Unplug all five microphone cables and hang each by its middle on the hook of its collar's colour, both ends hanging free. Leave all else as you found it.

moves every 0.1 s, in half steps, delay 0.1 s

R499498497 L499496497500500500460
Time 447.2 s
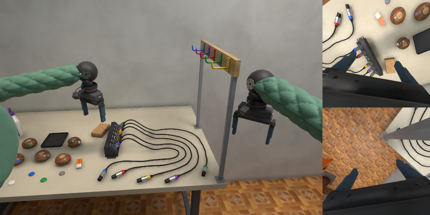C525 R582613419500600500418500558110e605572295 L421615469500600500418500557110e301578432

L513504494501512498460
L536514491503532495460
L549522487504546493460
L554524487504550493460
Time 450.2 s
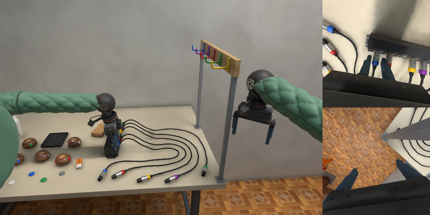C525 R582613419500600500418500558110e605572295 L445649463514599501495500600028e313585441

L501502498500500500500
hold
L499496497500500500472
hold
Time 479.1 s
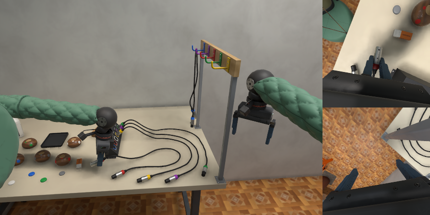C525 R582613419500600500418500558110e605572295 L430652431476597493471500596017e318586443

L474532489500498504511
L486516492
hold
hold
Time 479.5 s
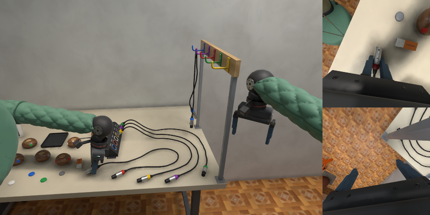C525 R582613419500600500418500558110e605572295 L424659429472596491470500595019e314589442

hold
hold
hold
hold
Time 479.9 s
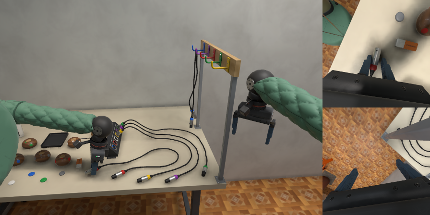C525 R582613419500600500418500558110e605572295 L424659429472596491470500595028e314589442

hold
hold
hold
L507468500
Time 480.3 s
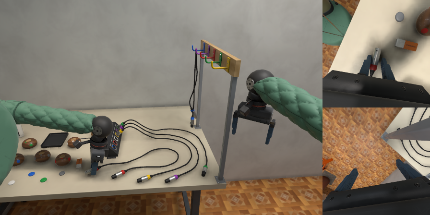C525 R582613419500600500418500558110e605572295 L424659429472596491470500595028e314589442

L520438502
L541432510501504498500
L560442521500508496500e561470526
L580468533500514493500
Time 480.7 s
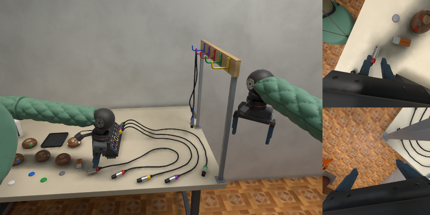C525 R582613419500600500418500558110e605572295 L428649430473596492471500596028e318586443

L595488544501520491500
L601496550500522488500
L599498549500520488500e584498531
L600498547503520488500e591498527
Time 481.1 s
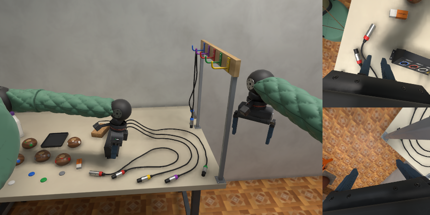C525 R582613419500600500418500558110e605573295 L448645439478597494484502599028e334583450

L602498548503522488500e590502525
L601498550503522488500e587504521
L601498550501522487500
L599498549501520487500
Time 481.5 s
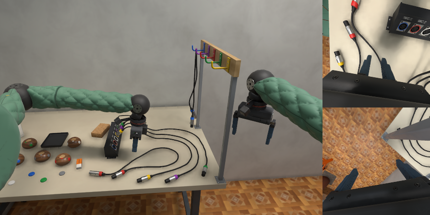C525 R582613419500600500418500558110e605573295 L467645449485599497498503600028e352581455

L601498550503522488500
L597498548503522488500e589510510
L597498545502520489500e588510508
L583498540502516489500e580514505
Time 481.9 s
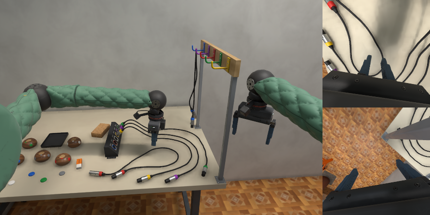C525 R582613419500600500418500558110e605573295 L492645461494600499517502599028e369583457

L563500530501512491500e559512502
L532498516501508494500e537508501
L509496505e521508500
Le509508501
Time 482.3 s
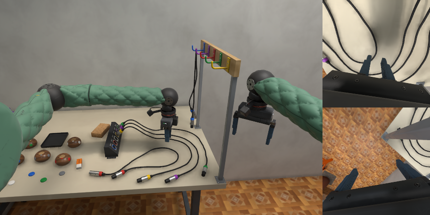C525 R582613419500600500418500558110e605572295 L506645468500600499526501597028e380583458

hold
R498498499
hold
hold
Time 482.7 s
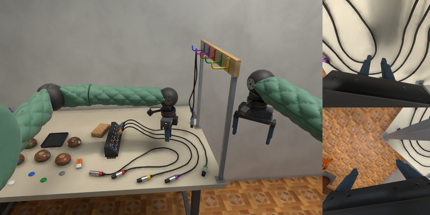C525 R582613419500600500418500558110e605572295 L506645468500600500526500596028e380583458

L496498500
hold
hold
hold
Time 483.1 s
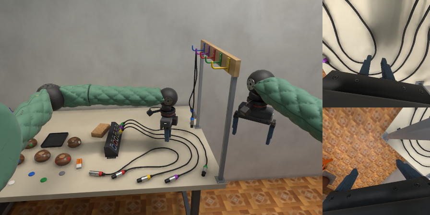C525 R582613419500600500418500558110e605572295 L506645468500600500526500596028e379583458

L498522499500498500500
L497546498500496500500
L497554498
L498544496
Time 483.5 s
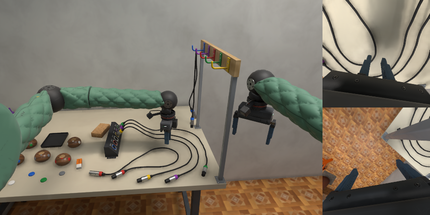C525 R582613419500600500418500558110e605572295 L506651468500600500525500597028e379586458

L499536497
L498530499
L498516499
hold
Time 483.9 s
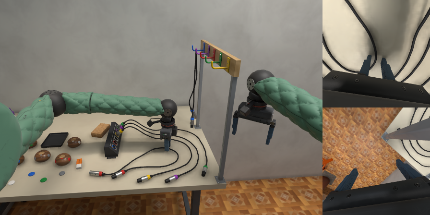C525 R582613419500600500418500558110e605572295 L506660468500600500525500597028e380591458

hold
L498498499500500500472
hold
hold
hold
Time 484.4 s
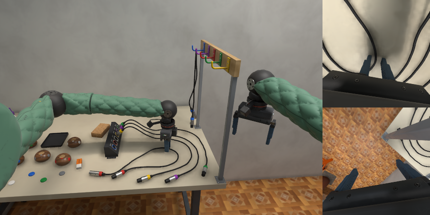C525 R582613419500600500418500558110e605572295 L505660468500600500525500597018e380591458

hold
hold
hold
hold
L499480497e512496500
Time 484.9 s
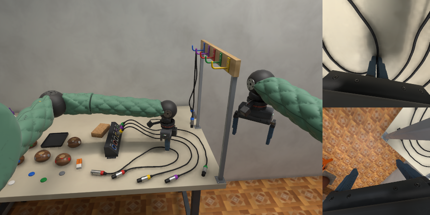C525 R582613419500600500418500558110e605572295 L505660468500600500525500597005e380591458

L499460497e510482499
L497446498505502496500
L495442497509506493500
L496438495512512488500
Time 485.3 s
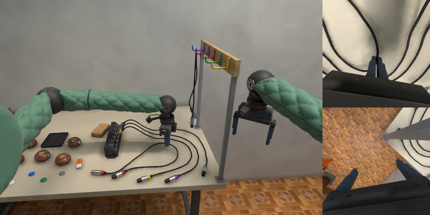C525 R582613419500600500418500558110e605573295 L505654468501600501525498597005e378587458

L494436494514516485500
L491418495514516485500
L492400493516516484500e473468496
L492388493521520480500e465464493
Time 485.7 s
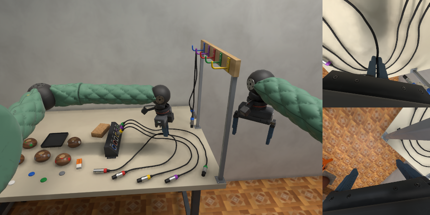C525 R582613419500600500418500558110e605573295 L504636467514598511536484592005e371583457

L491382492523524476500e454470492
L487382490524526475500e448480490
L488378488529528471500e444482488
L488380488530530469500e443490487
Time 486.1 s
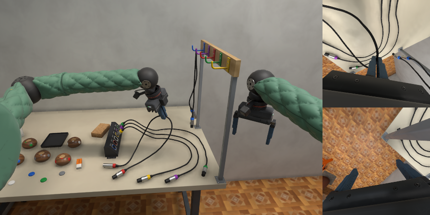C525 R582613419500600500418500558110e605572295 L502614466531592523545464582005e359574455

L490386489527530470500e447496488
L490386489526528471500e451498488
L494382487529528471500e456498488
L501384487529530471500
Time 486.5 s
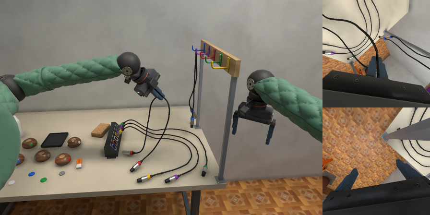C525 R582613419500600500418500558110e605573295 L500589464557576531550438560005e345571452

L509390489528528472500
L520402493524524475500
L530410497520522477500e514498504
L536416498519520479500e522496506
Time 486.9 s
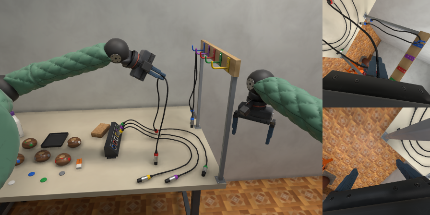C525 R582613419500600500418500558110e605573295 L502563462579554530544417533005e339571450

L539418497519518479500e530498508
L543424497518518481500e538500511
L548428498517518482500
L544444500513514486500
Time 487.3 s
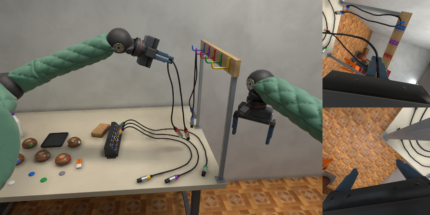C525 R582613419500600500418500558110e605573295 L511546462589538525535407514005e343569451

L539458500509510489500
L537466501508506491500
L538470502507506492500
L538474502506506494500
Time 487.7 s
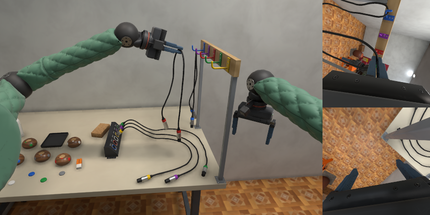C525 R582613419500600500418500558110e605573295 L520538463594529520529404506005e351568453

L533478503506504494500
L519484499
L505492499
hold
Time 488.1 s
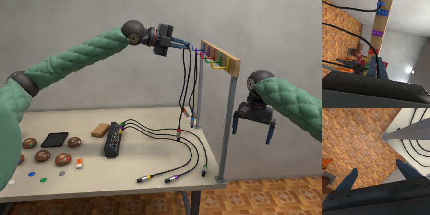C525 R582613419500600500418500558110e605573295 L526534464595526519526403502005e357568454

hold
hold
hold
L500496496
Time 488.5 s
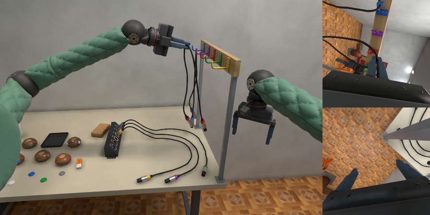C525 R582613419500600500418500558110e605573295 L526534464595526519526403502005e358568454

hold
L499496495
hold
hold
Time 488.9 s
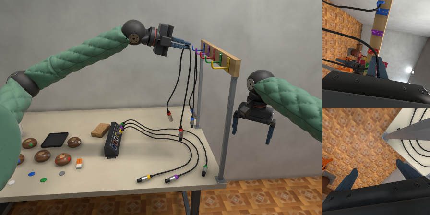C525 R582613419500600500418500558110e605573295 L527534464595526519526403502005e358568454

hold
hold
hold
hold
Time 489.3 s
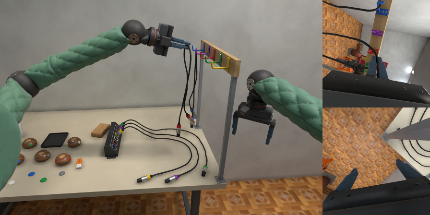C525 R582613419500600500418500558110e605573295 L526534464595526519526403502005e358568454

hold
hold
hold
hold
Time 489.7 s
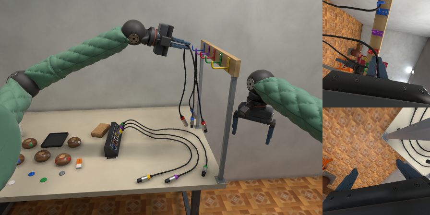C525 R582613419500600500418500558110e605573295 L527534464595526519526403502005e358568454

hold
hold
hold
hold
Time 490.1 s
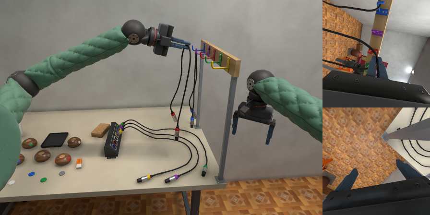C525 R582613419500600500418500558110e605573295 L526534464595526519526403502005e358568454

hold
hold
hold
hold
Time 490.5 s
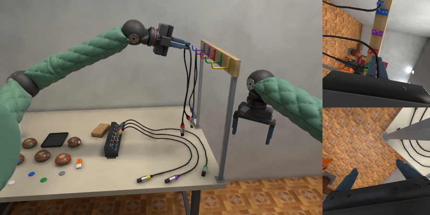C525 R582613419500600500418500558110e605573295 L526534464595526519526403502005e358568454

hold
hold
hold
hold
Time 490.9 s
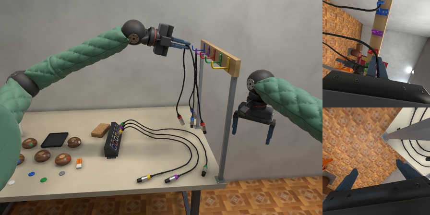C525 R582613419500600500418500558110e605573295 L527534464595526519526403502005e358568454

hold
hold
hold
hold
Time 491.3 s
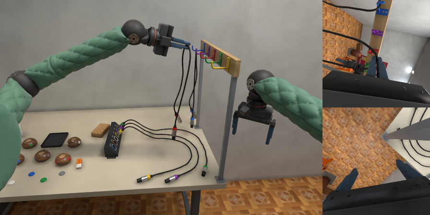C525 R582613419500600500418500558110e605573295 L526534464595526519526403502005e358568454

hold
hold
hold
hold
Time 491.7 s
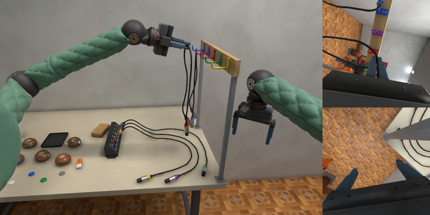C525 R582613419500600500418500558110e605573295 L526534464595526519526403502005e358568454

hold
hold
hold
hold
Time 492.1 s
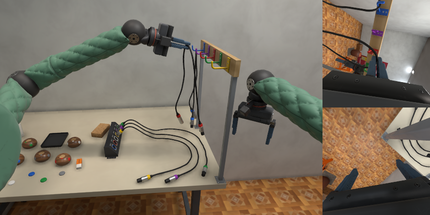C525 R582613419500600500418500558110e605573295 L527534464595526519526403502005e358568454

hold
hold
L513498501e521498503
L526498506
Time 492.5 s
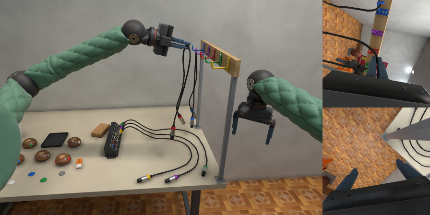C525 R582613419500600500418500558110e605573295 L527534464595526519526403502005e358568454

L533498508
L532498509
L530496508
L528496507
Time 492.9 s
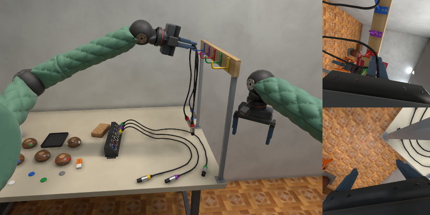C525 R582613419500600500418500558110e605573295 L534535466595526518526403502005e364567454

L528498507
L530502508
L530508508
L530514508
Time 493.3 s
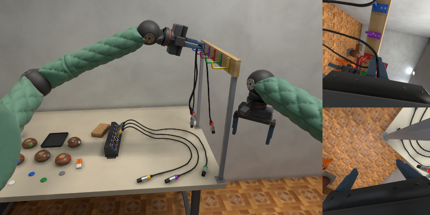C525 R582613419500600500418500558110e605572295 L540535468595526518526403502005e370567455

L525522508
L520526505e527516504
L511524502e519516504
L501518498500500500540e510516503
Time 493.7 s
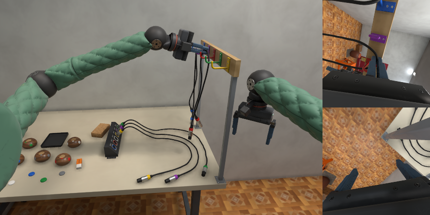C525 R582613419500600500418500558110e605572295 L547541470595526518526403502005e375568456

L497510498
hold
L499498497
hold
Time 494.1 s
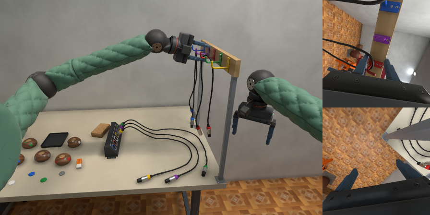C525 R582613419500600500418500558110e605572295 L546543470595526518526403502045e375569456

hold
hold
hold
hold
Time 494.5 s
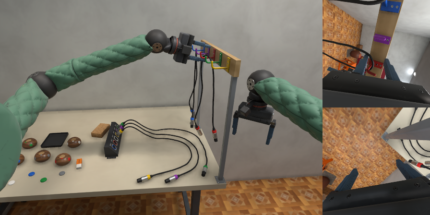C525 R582613419500600500418500558110e605572295 L547543470595526518526403502045e375570456

hold
L496496500
hold
hold
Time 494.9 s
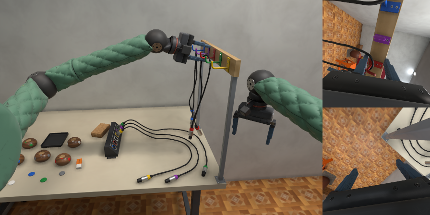C525 R582613419500600500418500558110e605572295 L546543470595526518526403502045e375570456

hold
L495498497
L476498493
L453496489
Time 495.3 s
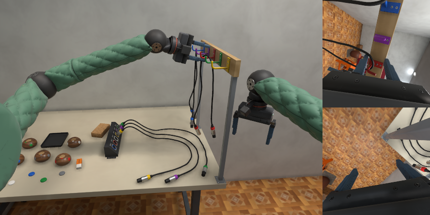C525 R582613419500600500418500558110e605572295 L546543470595526518526403502045e374570456

L434496487
L426498484
L422500487e439512494
L423506490496498502483e438508491
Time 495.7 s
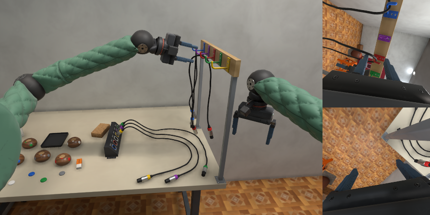C525 R582613419500600500418500558110e605572295 L533543468595526519526403502045e362572455

L421518496493492505500
L420534502488488509500
L417554514479482513500
L411572525471474518500
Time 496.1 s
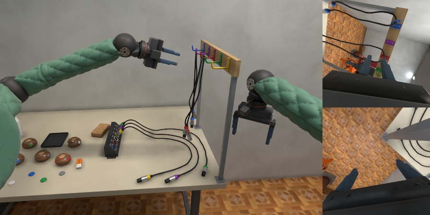C525 R582613419500600500418500558110e605572295 L514550468592532523530405511028e346573452

L411580529467470520500e445510484
L414580528466468522500
L414580528465466524500
L416580525466468522500
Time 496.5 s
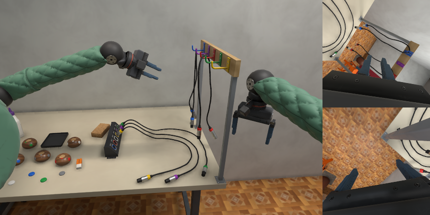C525 R582613419500600500418500558110e605573295 L494568475579552533537417542028e332576448

L415582527465468524500
L413580526465468524500e474508489
L413580526465466524500e476508490
L415578522466466522500e483512493
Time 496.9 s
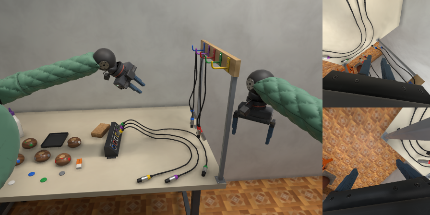C525 R582613419500600500418500558110e605573295 L474587482560572534535438571028e322579445

L415578522466468522500e485514494
L412578523466468522500e485516494
L413578521466468522500e487516495
L417578519467470520500e489518496
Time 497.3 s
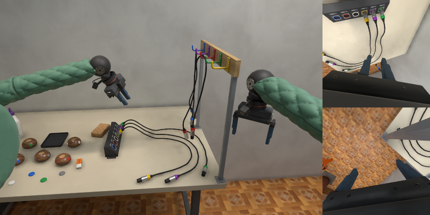C525 R582613419500600500418500558110e605573295 L455605487539588525522464591028e315581441

L430580517470472520500
L449580512473474519500
L472582504477478516500
L489580498480480514500
